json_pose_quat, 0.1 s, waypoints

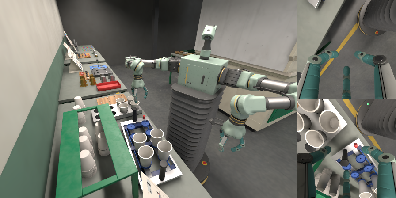R 360 -307 211, 0 0 -100, 7 100 0, 87, tips 0 -52 146, 45 26 147, -45 26 147. L 391 320 192, 0 0 -100, -72 -69 0, 48, tips 0 32 146, 27 -16 147, -28 -16 147. Base. Camera 992 335 708, -66 -57 -49, -66 75 2
{"right": {"position": [0.360, -0.307, 0.211], "rotation": [0.002, 0.036, 0.999, 0.001], "gripper": 0.087, "thumb": [0.000, -0.052, 0.146], "index": [0.045, 0.026, 0.147], "middle": [-0.045, 0.026, 0.147]}, "left": {"position": [0.391, 0.320, 0.192], "rotation": [0.000, 0.921, -0.391, 0.002], "gripper": 0.048, "thumb": [0.000, 0.032, 0.146], "index": [0.027, -0.016, 0.147], "middle": [-0.028, -0.016, 0.147]}, "base": [0.000, 0.000, 0.000]}

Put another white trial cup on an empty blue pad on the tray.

{"right": {"position": [0.327, -0.373, 0.198], "rotation": [0.000, 0.044, 0.999, -0.002], "gripper": 0.088}, "left": {"rotation": [-0.001, 0.920, -0.391, 0.002], "index": [0.027, -0.017, 0.147]}, "base": [0.001, 0.000, 0.000]}
